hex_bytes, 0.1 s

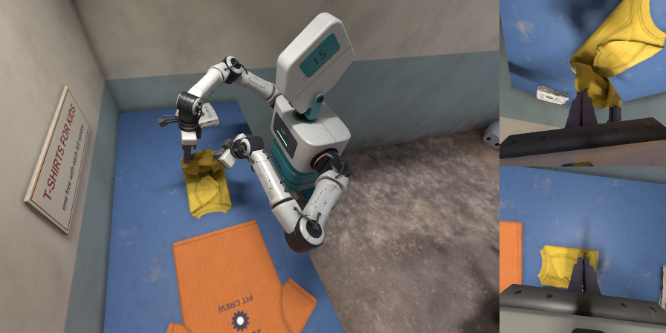R -197 691 616, -14 99 -4, -25 0 97, 3. L -79 690 648, -49 72 50, -51 22 -83, 2. Base. Camera 858, 6 76 65, 100 -8 0

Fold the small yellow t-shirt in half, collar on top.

7F878C839800800800FFF85E85D7DB81A7E17EFFFF800800800
